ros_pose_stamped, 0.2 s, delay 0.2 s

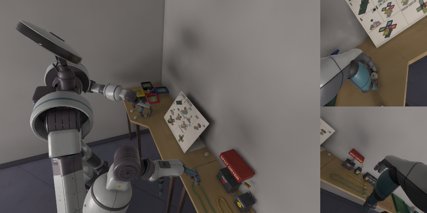R 395 -574 386, 27 -26 -93, 95 -11 30, 119, tips 21 -14 152, 30 130 154, 6 130 155. L 513 264 20, 0 0 -100, -100 2 0, 36, tips 21 -30 153, 33 -86 154, 9 -86 154. Base. Camera 200 -827 1019, 30 72 -62, 93 -36 3
right_pose: {position: {x: 0.3947, y: -0.5738, z: 0.3864}, orientation: {x: 0.743, y: 0.641, z: 0.017, w: 0.189}}
right_gripper: {position: 0.1190}
right_thumb: {thumb_x: 0.0213, thumb_y: -0.0136, thumb_z: 0.1519}
right_index: {index_x: 0.0299, index_y: 0.1296, index_z: 0.1536}
right_middle: {middle_x: 0.0057, middle_y: 0.1303, middle_z: 0.1545}
left_pose: {position: {x: 0.5125, y: 0.2636, z: 0.0205}, orientation: {x: -0.702, y: 0.712, z: 0.001, w: 0.001}}
left_gripper: {position: 0.0358}
left_thumb: {thumb_x: 0.0209, thumb_y: -0.0297, thumb_z: 0.1533}
left_index: {index_x: 0.0334, index_y: -0.0856, index_z: 0.1542}
left_middle: {middle_x: 0.0090, middle_y: -0.0861, middle_z: 0.1545}
base: {forward: 0.0000, left: 0.0000, turn_left: 0.000}

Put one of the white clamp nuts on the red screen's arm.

right_pose: {position: {x: 0.3956, y: -0.5738, z: 0.3858}, orientation: {x: 0.743, y: 0.642, z: 0.017, w: 0.189}}
right_thumb: {thumb_x: 0.0212, thumb_y: -0.0135, thumb_z: 0.1519}
right_index: {index_x: 0.0300, index_y: 0.1295, index_z: 0.1536}
right_middle: {middle_x: 0.0057, middle_y: 0.1302, middle_z: 0.1545}
left_pose: {position: {x: 0.5125, y: 0.2637, z: 0.0173}, orientation: {x: -0.702, y: 0.712, z: 0.000, w: 0.001}}
left_gripper: {position: 0.0357}
left_thumb: {thumb_x: 0.0213, thumb_y: -0.0293, thumb_z: 0.1534}
left_index: {index_x: 0.0333, index_y: -0.0857, index_z: 0.1542}
left_middle: {middle_x: 0.0090, middle_y: -0.0862, middle_z: 0.1544}
base: {forward: -0.0001, left: 0.0000, turn_left: 0.000}
